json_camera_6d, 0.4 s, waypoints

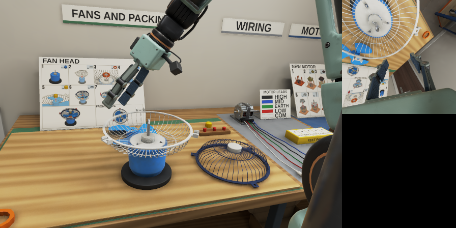R -143 -40 662, -62 74 26, -26 13 -96, 75. Base. Camera 447, 7 -93 -36
{"arm": {"position": [-0.143, -0.040, 0.662], "rotation": [0.744, 0.658, -0.115, -0.259, 0.126, -0.958], "gripper": 0.075}, "base": [0.000, 0.000, 0.000]}

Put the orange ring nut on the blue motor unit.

{"arm": {"position": [-0.237, 0.039, 0.585], "rotation": [0.772, 0.632, 0.058, -0.127, 0.243, -0.962], "gripper": 0.075}, "base": [0.000, 0.000, 0.000]}
